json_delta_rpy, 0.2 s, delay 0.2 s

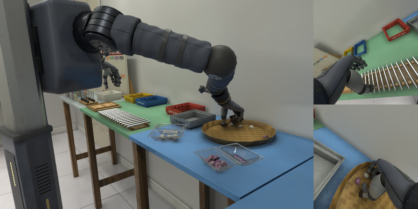R 597 -361 5, 0 0 -100, 95 -31 0, 19, tips 17 23 106, 17 71 107, 7 43 74, -10 40 66, -22 39 59. L 420 220 185, 0 0 -100, -100 0 0, 60, tips 15 -10 124, 21 -84 125, 4 -84 125, -12 -85 122, -27 -87 109. Camera -387 -807 352, 73 65 -22, 66 -75 -5

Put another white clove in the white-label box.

{"right": {"position": {"x": 3.5, "y": -6.9, "z": 1.6}, "rotation": {"roll": 0.0, "pitch": -0.1, "yaw": 1.3}}}
